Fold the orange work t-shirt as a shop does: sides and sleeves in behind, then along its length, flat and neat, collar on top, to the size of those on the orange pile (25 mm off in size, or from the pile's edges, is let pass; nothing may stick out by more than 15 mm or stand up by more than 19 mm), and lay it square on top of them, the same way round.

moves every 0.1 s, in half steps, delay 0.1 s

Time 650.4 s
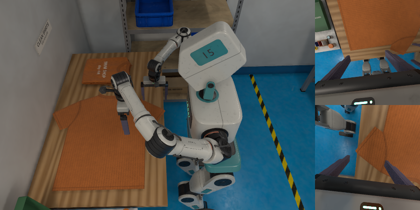C550 R489798514499600498400499498128e534723575 L459738426500600500500500600128e498682362

R516502492502502499500e497490497
R514502496501500497500
R508502498501500497500
hold
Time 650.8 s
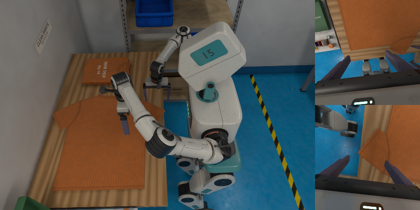C550 R493799512500600499400500499128e534721575 L459738426500600500499500600128e498683362

hold
L505520491499500503494
L510540480501500506486
L513554470502500508500
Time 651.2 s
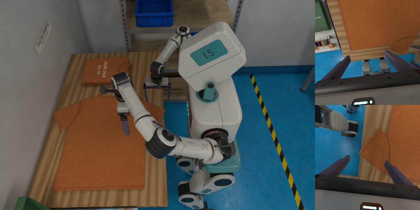C550 R493799512500600500400500499128e533721575 L460740425499600500500500600128e498683361

L513560467500500509476
L514568465499500512500
R500500500 L517572461499500512489
L520578458501500511500
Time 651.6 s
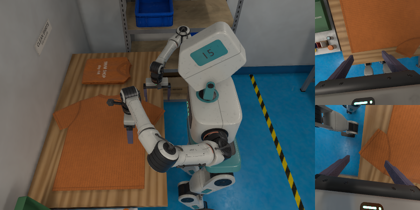C550 R493799512500600500400500499128e533721575 L463753418491600500500500600104e500687350

L520582458500500513488e517522450
L520582458500500513500e519520456
L519582456500498513489
L519584456500498513500
